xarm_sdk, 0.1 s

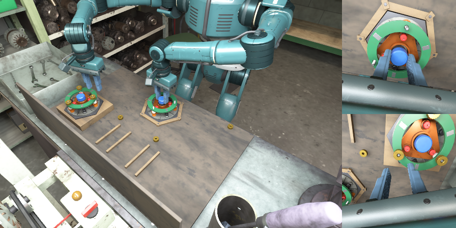R 523 -277 137, 0 0 -100, 22 -97 0, 33. L 392 -55 78, 1 0 -100, -14 -99 0, 30. Base. Camera 933 313 650, -60 -36 -71, -52 86 0
right.set_servo_cartesian([522.9, -277.3, 136.9, -180.0, 0.1, 13.0])
right.set_gripper_position(254)
left.set_servo_cartesian([392.1, -54.9, 78.2, -180.0, -0.5, -7.9])
left.set_gripper_position(233)
base.move(0.0, 0.0, 0.0)

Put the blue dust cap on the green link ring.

right.set_servo_cartesian([522.8, -277.4, 136.9, -180.0, 0.1, 13.0])
left.set_servo_cartesian([392.1, -54.9, 71.0, -180.0, -0.6, -7.9])
left.set_gripper_position(0)
base.move(-0.1, 0.0, 0.0)
